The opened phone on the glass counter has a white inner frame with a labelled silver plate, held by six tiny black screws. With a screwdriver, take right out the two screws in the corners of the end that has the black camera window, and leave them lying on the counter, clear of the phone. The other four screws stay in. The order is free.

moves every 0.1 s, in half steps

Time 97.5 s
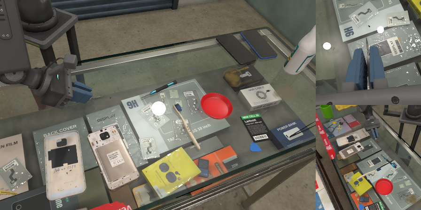C552 R468631355576561521526500404008

R501498494
R499482469498500504500
R496466440497500507500
R492470416498500508500
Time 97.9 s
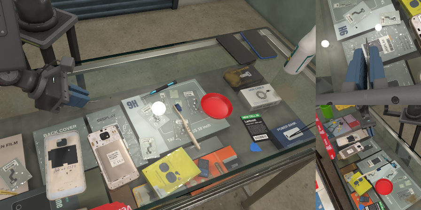C552 R467626346574564520526500404008

R492486405498500511500
R493498406498500511500
R494500412497500509500
R495502431497500507500
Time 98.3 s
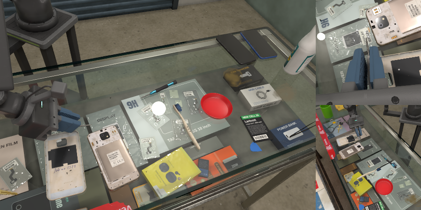C552 R465626326569570519527500404008

R497506452498500504500
R498506475
hold
hold
hold
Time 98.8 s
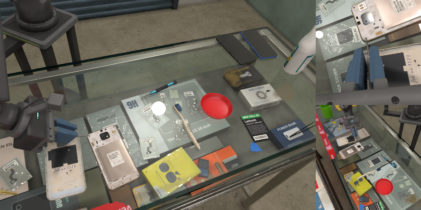C552 R465626322568571519527500404008

R499500503
R498502504
R498504504
R499504503
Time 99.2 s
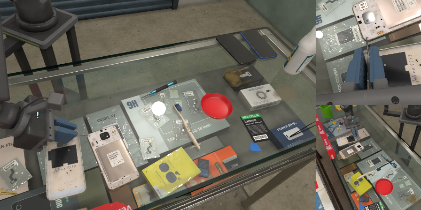C552 R464627322568571519527500404008

R500504500
R502506499
hold
R500500500
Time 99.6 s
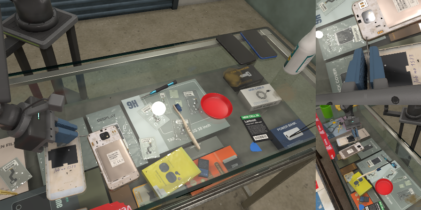C552 R464628322568571519527500404008

R500496500
R500494500
R500494500
R500492500
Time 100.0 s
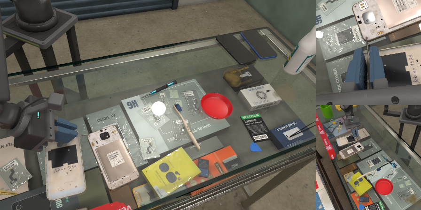C552 R464627322568571519527500404008

R500490500
R500492500
R500496500
hold
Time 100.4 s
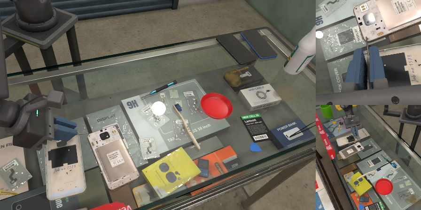C552 R464625322568571519527500404008

hold
R505502533501500494500
R510504565503500491500
R512504579502500489500
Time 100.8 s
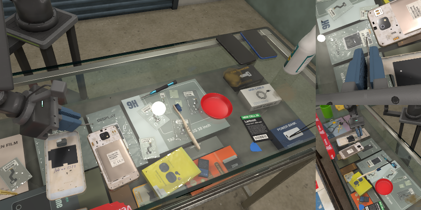C552 R466626331572567520527500404008

R511506574502500489500
R511508563503500491500
R508510548504498492500
R504514528
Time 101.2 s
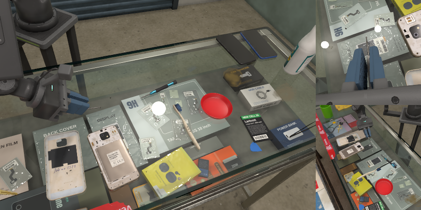C552 R468628343576562521527500404008

R503518515
R502516506
R501510502
R499506498
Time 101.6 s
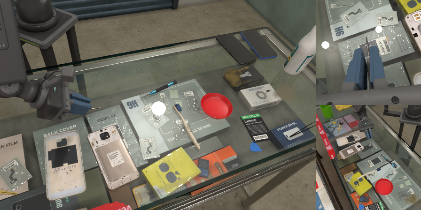C552 R468631345576562521527500404008

R499504498500500500510
hold
hold
hold
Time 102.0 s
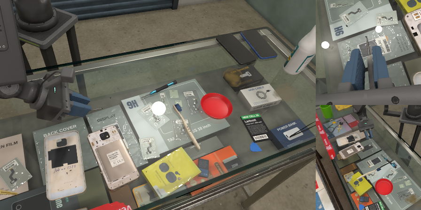C552 R468631344576562521527500404018

hold
hold
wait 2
R509496503494500516500
R519492507490500531500
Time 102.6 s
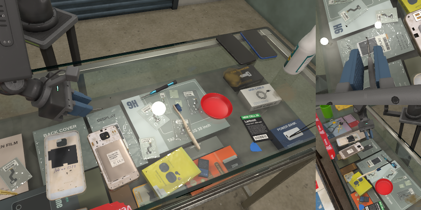C552 R470630345571568520527500404018

R526496509487500542500
R526502509486500548500
R524504508485498549500
R524506508486498548500
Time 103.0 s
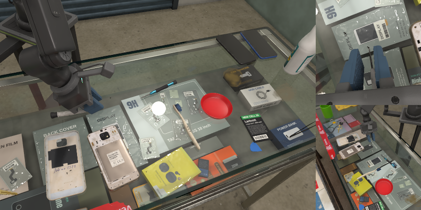C552 R475631347543589513528500404018

R524506508486500548500
R524506508483500547500
R526508507484500544500
R523512506488500539500
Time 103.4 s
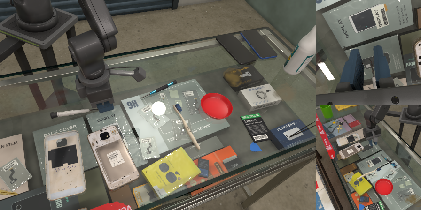C552 R480632348511599503529499404018

R514510503492500524500
hold
R500500500
hold
hold
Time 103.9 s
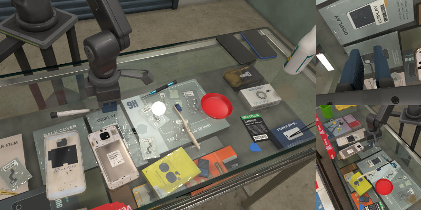C552 R482633349503600500529499404018

R498504501
R498508501500500500497
hold
R500504500
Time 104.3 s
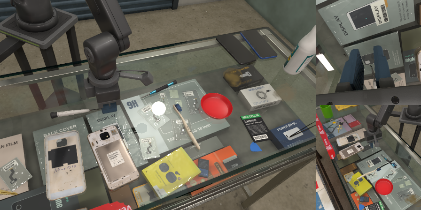C552 R481634349504600500529499404018

hold
hold
R499500498500500500497
hold
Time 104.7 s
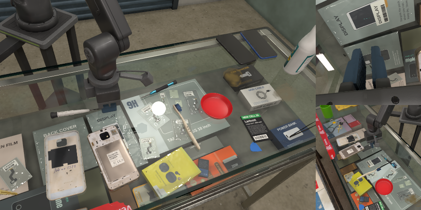C552 R481635349503600500529499404013

R500500500500500500497
hold
R500500500500500500497
R500500500
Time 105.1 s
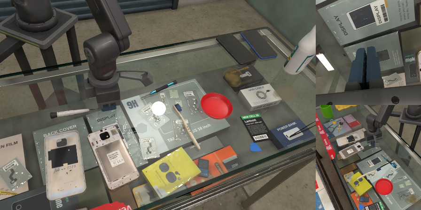C552 R481635349503600500529499404002

R500500500500500500497
hold
hold
R500500500500500500509
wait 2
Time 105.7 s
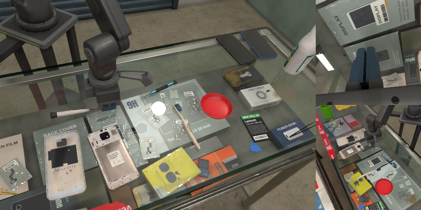C552 R481635349503600500529499404001

hold
hold
hold
hold
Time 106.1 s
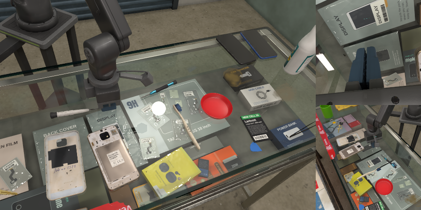C552 R481635349503600500529499404002

R508496502500500500509
R515494504501500497500
R515494504506500487509
R512496504508500476500
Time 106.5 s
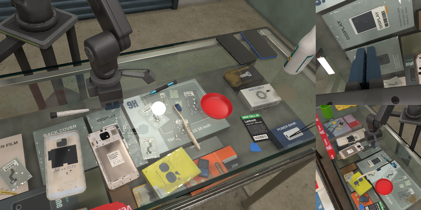C552 R484634349510599503529500404002

R509496503509500470500
R508496504510500469500
R508494502510500469500
R508494502510500469500
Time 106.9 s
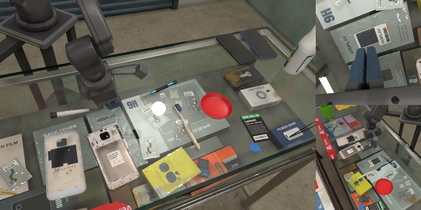C552 R486633350532594509529500404002

R508494502510500469500
R507496503509500470500
R506502501507500481500
R501506502503500493516
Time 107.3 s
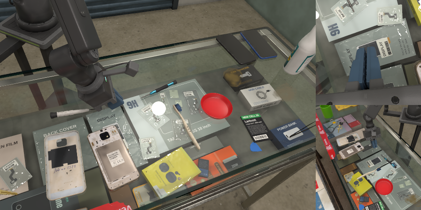C552 R487632350548587514529500404002

hold
hold
hold
hold
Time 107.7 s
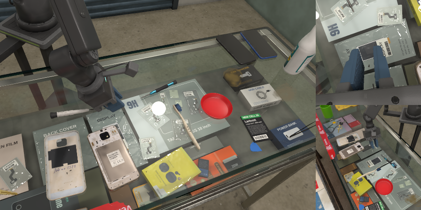C552 R487632350548587514529500404018

hold
hold
hold
hold
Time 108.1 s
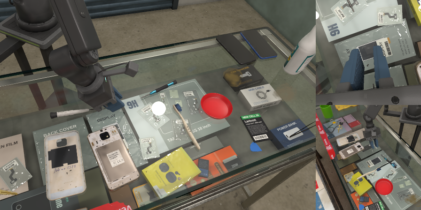C552 R487632350548587514529500404018

hold
R500502500
R500502500500500500506
R486498497503500493500
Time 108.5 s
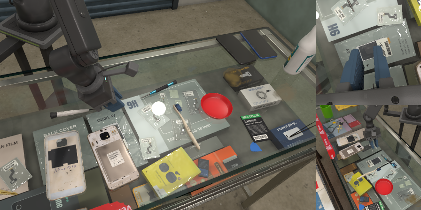C552 R487632350548586514529500404018

R467490491507500481500
R453486483508500473500
R446488481508500468500
R445494482509500470500
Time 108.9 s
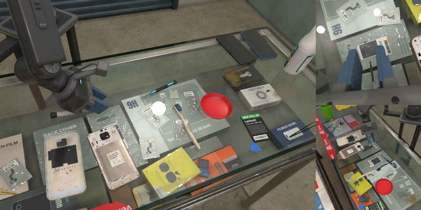C552 R476630347565574519529499404024

R448496484509500470500
R459502486508498476500
R472508490506500484500
R485508496503500491500
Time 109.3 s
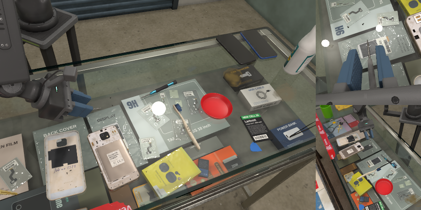C552 R469631345575562522529500404024

R494504499
hold
hold
R499502498498500501497
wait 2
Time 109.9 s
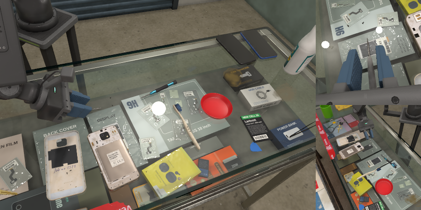C552 R468631345576561523529500404021

R499502498500500500497
hold
R501502497498500501497
hold
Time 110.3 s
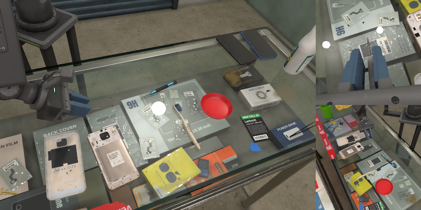C552 R468631345576561523529500404016

R502502499498500501497
hold
R502502499500502500497
hold
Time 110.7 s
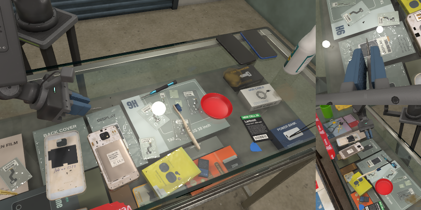C552 R468631345576561523529500404011

R502500499498500501497
hold
hold
R508496497
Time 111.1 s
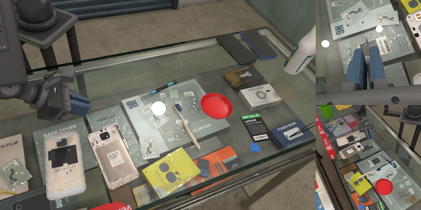C552 R468631345575562523529499404009

R527478487502504499500
R549466477502510499500
R567476470500514500500
R573492465500518500500
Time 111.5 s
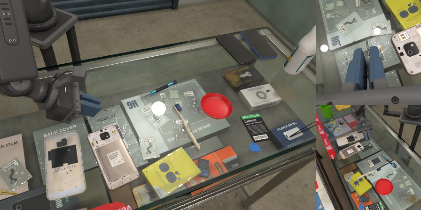C552 R478626340577562518523500403009

R576500463500522500500
R576502463500522500500
R576502463499522498500
R574502463499522498500
